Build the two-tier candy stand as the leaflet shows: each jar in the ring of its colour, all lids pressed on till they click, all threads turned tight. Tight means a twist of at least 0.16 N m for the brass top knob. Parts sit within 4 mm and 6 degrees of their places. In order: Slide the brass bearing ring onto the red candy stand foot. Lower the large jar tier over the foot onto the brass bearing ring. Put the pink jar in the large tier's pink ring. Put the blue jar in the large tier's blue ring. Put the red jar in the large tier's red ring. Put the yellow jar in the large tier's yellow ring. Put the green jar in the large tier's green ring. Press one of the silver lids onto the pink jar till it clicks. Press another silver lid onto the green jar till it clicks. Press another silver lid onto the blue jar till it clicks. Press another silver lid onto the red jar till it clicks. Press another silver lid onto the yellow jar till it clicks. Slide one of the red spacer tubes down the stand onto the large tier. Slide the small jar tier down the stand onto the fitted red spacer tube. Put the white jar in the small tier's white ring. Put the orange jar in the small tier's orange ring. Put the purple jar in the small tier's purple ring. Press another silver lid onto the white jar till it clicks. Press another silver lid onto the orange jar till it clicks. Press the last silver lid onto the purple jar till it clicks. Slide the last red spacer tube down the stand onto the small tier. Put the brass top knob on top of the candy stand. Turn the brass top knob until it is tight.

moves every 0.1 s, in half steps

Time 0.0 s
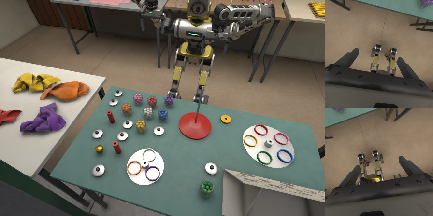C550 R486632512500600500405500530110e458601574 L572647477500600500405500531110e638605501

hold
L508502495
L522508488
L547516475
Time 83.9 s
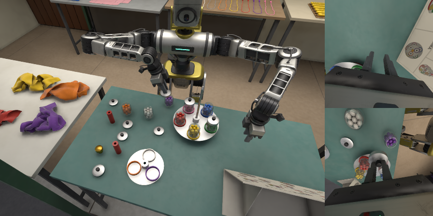C550 R507666419533594494520500598016e420611441 L594680357500600500480500402029e635617416

R610500473498524499500
R610500475498524499500
R612500477498524499500
R612502477498524499500
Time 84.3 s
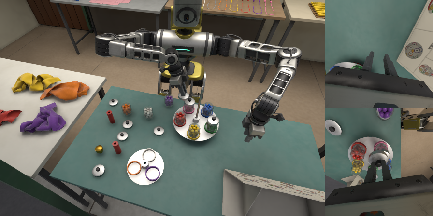C550 R531666413531594488537500593016e442604426 L594680357500600500480500402029e635617416

R611504478498524499500e618478464
R608506479498522499500e616484474
R598512480498522499500e606494482
R583518482498520499500e592502490
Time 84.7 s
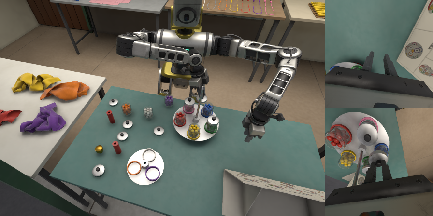C550 R553668409529594482552500585016e467601419 L594680357500600500480500402029e635617416

R556522486498514499500
R533522490498508499500
R513514494 L500498500
hold
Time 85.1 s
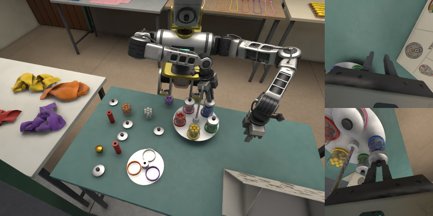C550 R562672407528594480558500581016e476603418 L594680357500600500480500402029e635617416

hold
hold
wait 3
R499512502
R499524502
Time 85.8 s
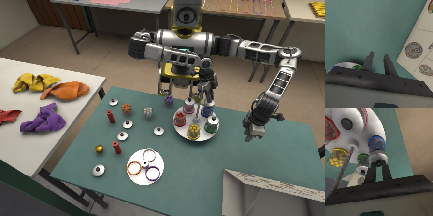C550 R561673407528594480558500581016e476603418 L594680357500600500480500402029e635617416

R499530502
R499526502
R500524500
R500524500
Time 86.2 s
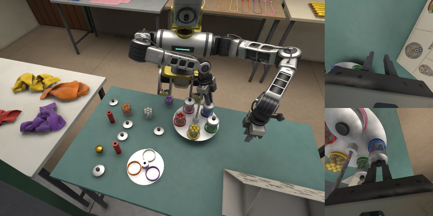C550 R561678407528594480558500581016e477606417 L594680357500600500480500402029e635617416

R497526501502500501500
R496530500
hold
R496522500
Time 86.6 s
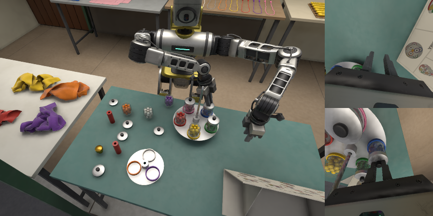C550 R562679407529593479558500582016e477606417 L594679357500600500480500402029e635617416

R496510500
R496498500
R497496498
R498496499
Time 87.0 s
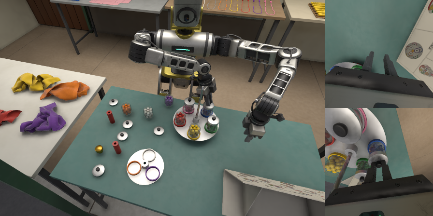C550 R561679407528594480558499581016e477606417 L594680357500600500480500402029e635617416

hold
hold
R500500500500500500513
hold
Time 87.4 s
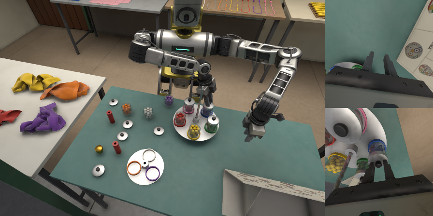C550 R561679407528594480558500581029e477606417 L594680357500600500480500402029e635617416

hold
hold
R497490501
R492472505
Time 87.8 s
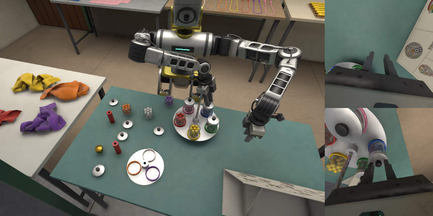C550 R561677407528594480558500581029e476606417 L594680357500600500480500402029e635617416

R487450509
R483432513
R463434510501500503500
R430452505505500508500
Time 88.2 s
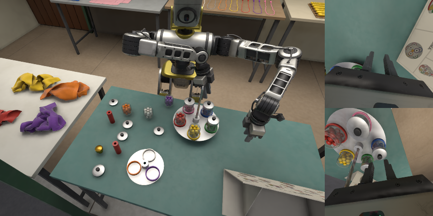C550 R554664410527594481558500581029e470600420 L595680357500600500480500402029e635617416

R406474499508500510500
R392492495508500510500e412496520
R388508490508500510500
R389522481509500513500
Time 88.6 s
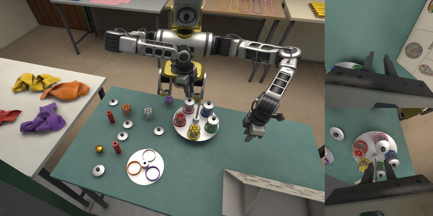C550 R531663408520597486558500581029e452599424 L594680357500600500480500402029e635617416

R396538469509500513512
R406550462509500513500
R416562456509500513500
R428570449507500512500
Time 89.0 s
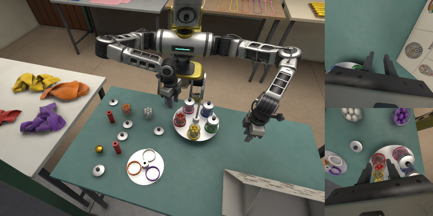C550 R512675400512599493558499581041e439607427 L594680357500600500480500402029e635617416

R434576446507500512500
R437580446507502512500
R442578449507502512500e502534489
R451572454505500510500
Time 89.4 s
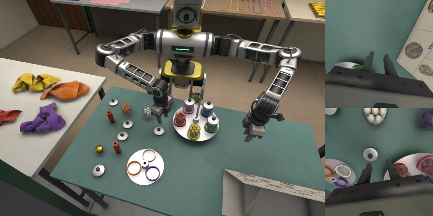C550 R499691389503600498559499581041e437616425 L594680357500600500480500402029e635617416

R463558465505500508500
R476542478504500505500
R488524490501500503500
R498510496
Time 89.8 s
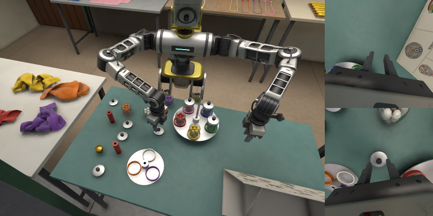C550 R494699385500600500558499581041e438621423 L594680357500600500480500402029e635617416

hold
hold
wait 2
R499514502
R499528502
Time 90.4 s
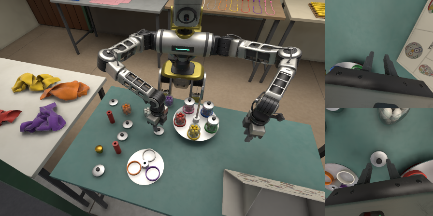C550 R494700385500600500559500581041e438622423 L594680357500600500480500402029e635617416

R501532503
R502524501499498502500
R500514500
R499504502500500500500
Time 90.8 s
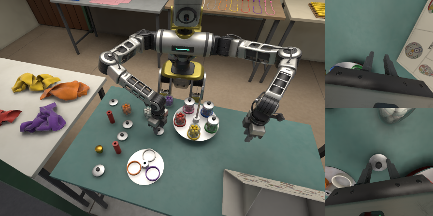C550 R494706385499600500558501582041e439624422 L594680357500600500480500402029e635617416

hold
R500500500500500500468
hold
hold
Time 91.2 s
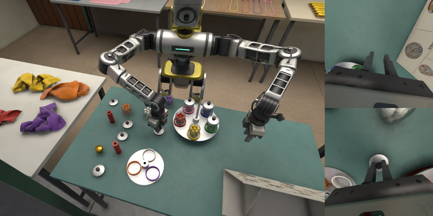C550 R494706385500600500558501582016e438624422 L594680357500600500480500402029e635617416

hold
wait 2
R500480500
R502458501
R508428503
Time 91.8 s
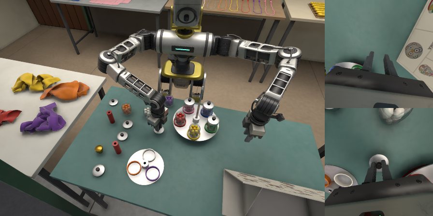C550 R494701385500600500558501582016e438622423 L594680357500600500480500402029e635617416

R515406502
R531396508
R548402514e529446499
R566416519
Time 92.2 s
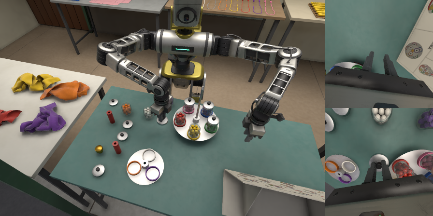C550 R500681387500600499558501582016e440612424 L594680357500600500480500402029e635617416

R581432521
R585460523
R580486523
R560506517
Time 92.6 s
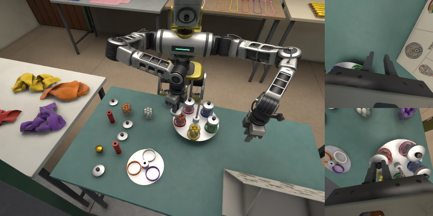C550 R518671392499600500558501582016e453606421 L594680357500600500480500402029e635617416

R537514509501500498500
R515512502
hold
hold
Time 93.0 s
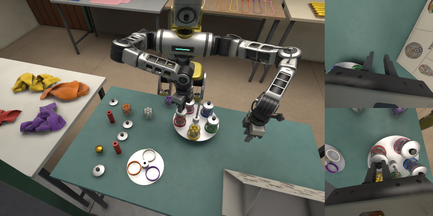C550 R523673393500600500558500582016e457607419 L594680357500600500480500402029e635617416

hold
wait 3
R500512500
R500524500
R499528502
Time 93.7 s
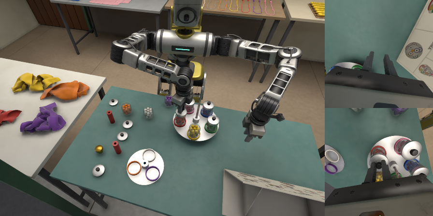C550 R523676393500600500558500582016e457608419 L594680357500600500480500402029e635617416

R497526501
R498524499
R500524500
R500526500
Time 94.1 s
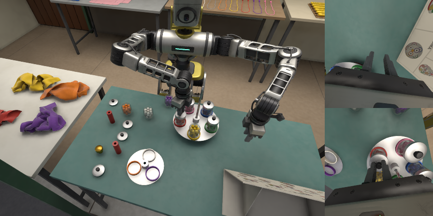C550 R522680393500600500558500581016e457610418 L594679357500600500480500402029e635617416

R500530500
R500528500
R502526501
R502514501
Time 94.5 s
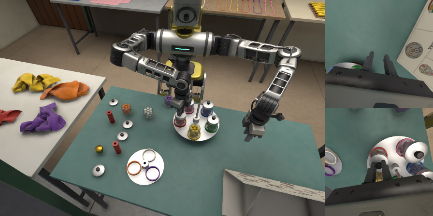C550 R522680393501600500558500582016e456611418 L594679357500600500480500402029e635617416

R502502501
R502498501
hold
hold
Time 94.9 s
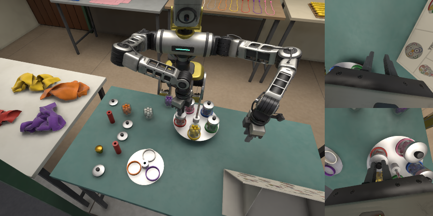C550 R523680393500600500558500582016e457610418 L595680357500600500480500402029e635617416

hold
R499502502500500500513
hold
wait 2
R500500500
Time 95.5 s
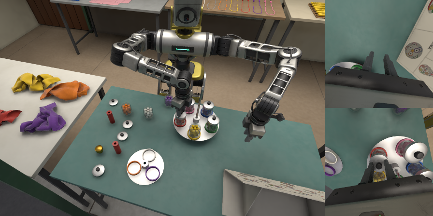C550 R523680393500600500558500581029e457610418 L594680357500600500480500402029e635617416

R500484500
R496468500
R475458494e481474514
R453460489
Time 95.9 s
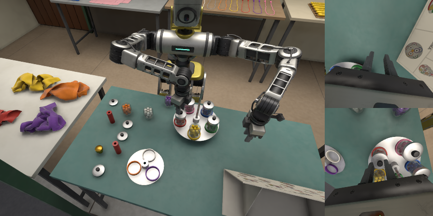C550 R520674392500600500558500582029e455607420 L594680357500600500480500402029e635617416

R425472483
R407488479
R396500477
R395506478502500501512
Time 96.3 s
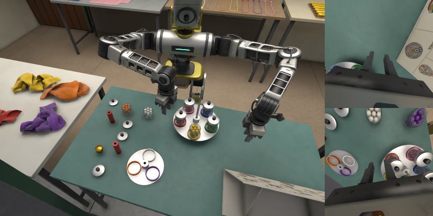C550 R502671388500600500558500582029e441607426 L594680357500600500480500402029e635617416

R398516478
R398526478
R402534478
R404540479e455522530
